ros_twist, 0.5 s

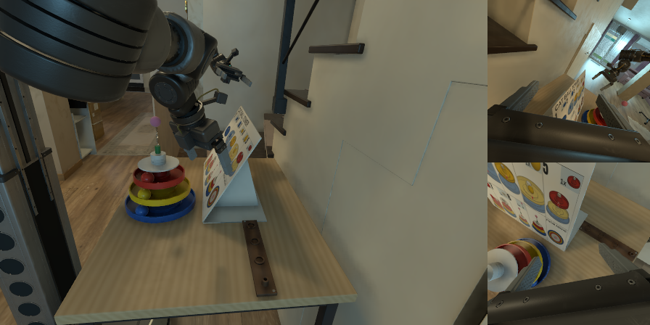R 442 -156 213, 31 31 -90, 71 -71 0, 110. L 553 331 362, 33 -92 -23, -89 -38 24, 110. Camera 439 -721 459, 14 91 -40, 99 -13 6

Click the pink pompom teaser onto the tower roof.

finished: true
